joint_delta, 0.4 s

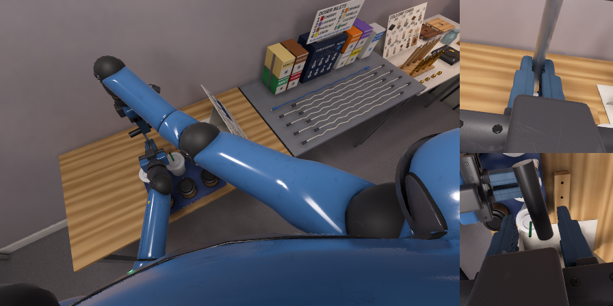R joints -37 62 42 0 -104 -70, 602 175 380, -1 -1 -100, 96 28 -1, 46. L joints -13 -8 101 -57 -28 59, 592 189 271, 96 18 -21, 18 -98 0, 11. Torso joints 841. Base. Head -14 60. Camera 95 -17 950, 48 -12 -87, -25 -97 0

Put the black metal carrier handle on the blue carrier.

R501498447499553447500 L500500500499500501489 B500500500
